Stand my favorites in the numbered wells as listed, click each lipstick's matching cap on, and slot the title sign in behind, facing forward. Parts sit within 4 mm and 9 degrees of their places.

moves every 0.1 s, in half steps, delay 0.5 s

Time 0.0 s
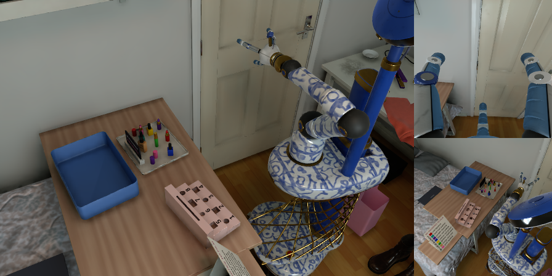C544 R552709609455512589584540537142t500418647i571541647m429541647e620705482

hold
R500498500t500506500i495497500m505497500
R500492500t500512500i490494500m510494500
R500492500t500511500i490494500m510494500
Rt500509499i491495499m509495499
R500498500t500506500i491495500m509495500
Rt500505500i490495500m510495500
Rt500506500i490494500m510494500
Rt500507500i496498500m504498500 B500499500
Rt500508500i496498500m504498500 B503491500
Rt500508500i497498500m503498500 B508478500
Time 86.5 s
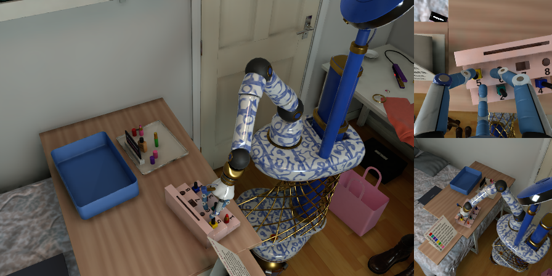C544 R507798465464591479498522598032t500475647i521512647m480512646e548696541

R458500592496504513500
R457502595497504511500
R455502595496506509500
R454500594497506508500
R454500594498504505500
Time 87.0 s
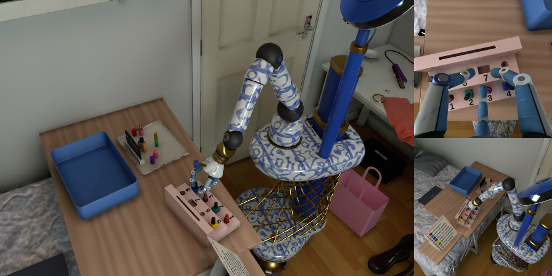C544 R494797490450583475499528596034t500475647i522513647m479512646e557687552

R454500594497504504500
R454500594498504501500
R454500594502504499500
R453500592503506496500
R451500593502506495500
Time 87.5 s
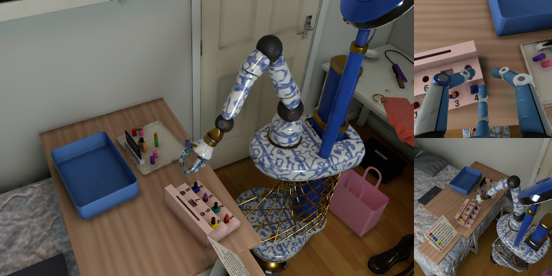C544 R482797515442577474500532595034t500475647i522513647m479512646e558684562

R452498595503504492500
R454498594504504491500
R453498592505506488500
R453498592505506488500
R455498591505506488500
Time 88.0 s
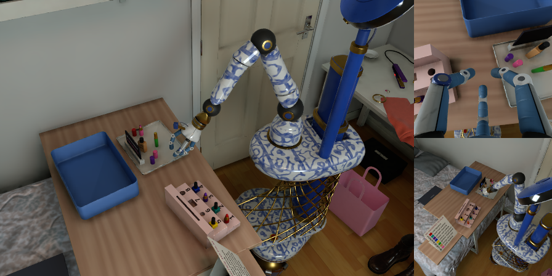C544 R469797540442578477505532595034t500475647i522513647m479512646e554686577

R455502591505506488500
R459516578506504490500
R469530561505502493500
R482534534503502496500
R493528513
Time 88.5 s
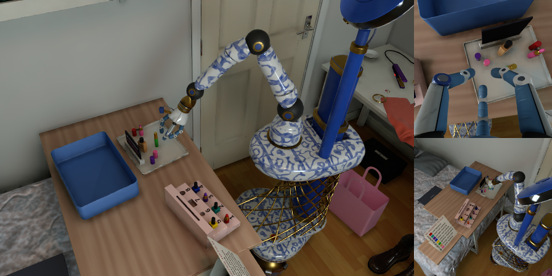C544 R456797566449584482512528595034t500475647i522513647m479512646e550689581

R498514501
R502504499
R502500499
hold
hold
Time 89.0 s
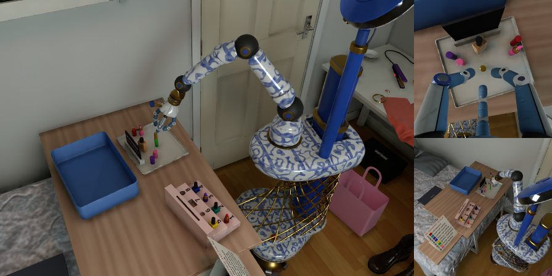C544 R448803582456588486516524596034t500475647i522513647m479512646e540696584

R495510498
R491522496t500501500i499499500
R485534492t500505498i495497498m505498498
R482538491t500503500i498498500m502499500
R484534495t500502499i497498499m502499499
R487526497t500505498i493496497m506496498
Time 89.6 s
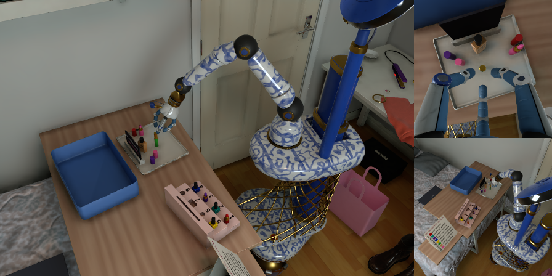C544 R448804582455588486517524596034t500475647i522513647m479512646e539697585

R493514499t500501500i499500500m500499500
R497504499t500504499i495497498m505497498
R500500500t500498502i503502502m498501502
Rt500501500i498499500m502499500
Rt500499501i501501502m498501502
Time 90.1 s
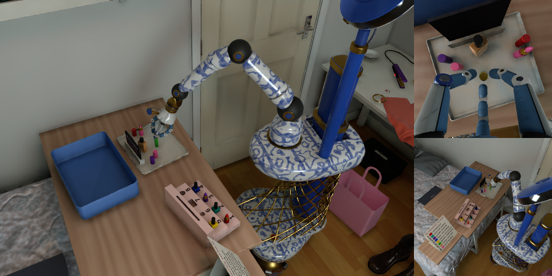C544 R444813580455588486517524596028t500478646i519511646m481511646e533703585

Rt500504500i498499501m503499501
Ri497498501
Rt500504500i496498500m504498500
Rt500501500i498499499m502499499
Rt500505498i493496496m508496496
Rt500509495i487493492m512493493
Rt500511495i486492492m513492493
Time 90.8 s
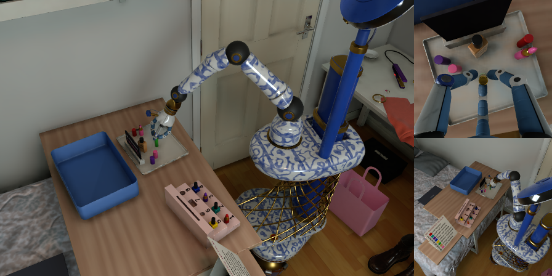C544 R443815580455588486517524596021t500481646i516509646m484509646e532704585

Rt500510495i488492493m511493494
hold
Rm511494494
Ri489491493
hold
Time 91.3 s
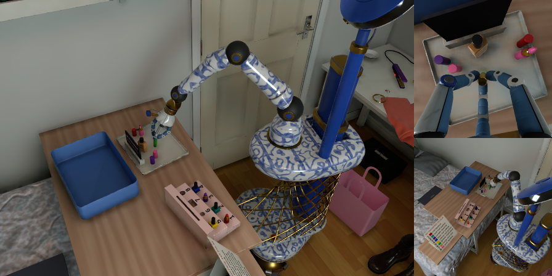C544 R443814580455588486517524596012t500485646i512508646m488507645e532704585

hold
R500486500
R501468497
R510446484499498503500
R517432468498496505500
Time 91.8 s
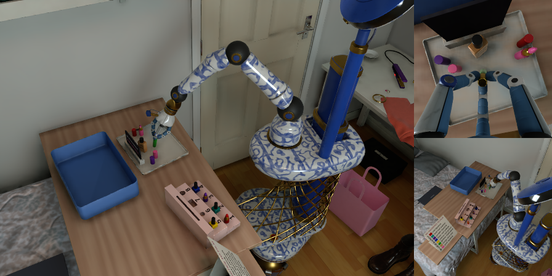C544 R443815580455588486517524596011t500485645i512507645m489506645e532704585

R532444440497492508500
R543466417494488510500
R549482407493486513500
R551490406493486513500
R551492404493486513500t500510495i490490493m510494494
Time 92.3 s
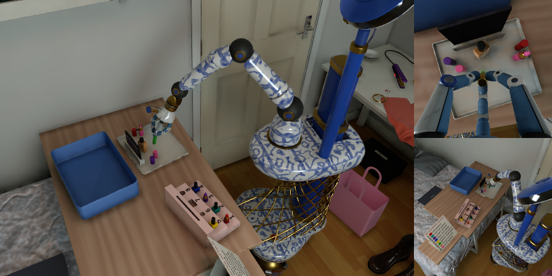C544 R445806578454587485515524596011t500485646i512507645m489506645e535700584

R551492404493486513500
R551492404494486510500
R550492404497486506500
R549492403499486503500
R550490400500486500500
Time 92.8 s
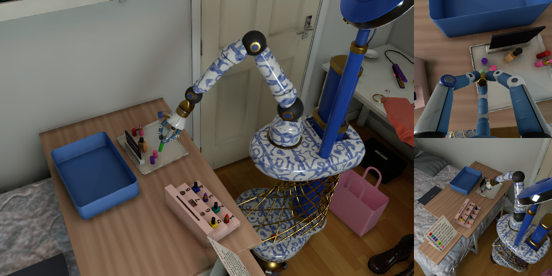C544 R457798555447581476502530596011t500485646i512507645m489507645e547691583

R549490403501486497500
R548492405503486496500
R543492410505486493500
R540490416506488490500
R539488419506488490500e542492408
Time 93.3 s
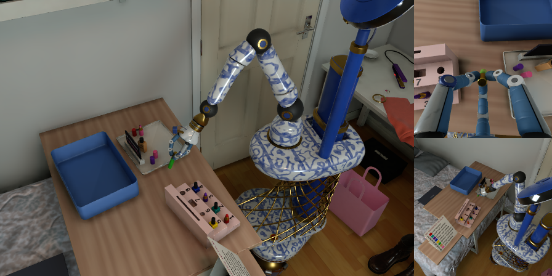C544 R471796528445577467488532594011t500485646i512507645m489506645e551689582

R538490422506488490500e538498422
R537492424510490488500e537502429
R543490414511488487500i490490494m509494495
R549490407511488487500
R546502411511488487500
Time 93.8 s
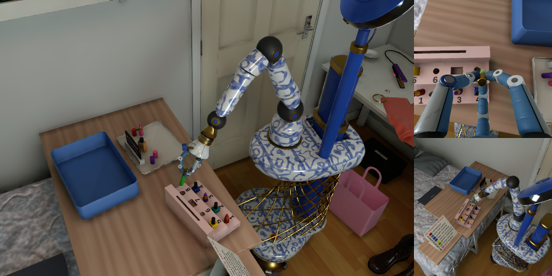C544 R483794504454581464478529593011t500485646i512507645m489506645e558685560

R538512422510488488500t500511494
R523522450
R510526479501498497500
R503518496
hold
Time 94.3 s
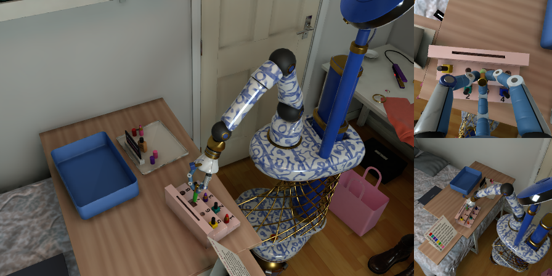C544 R495792482467589467471523593011t500485646i512506646m489506645e567686541

hold
R500500500
hold
Rm508493495
hold
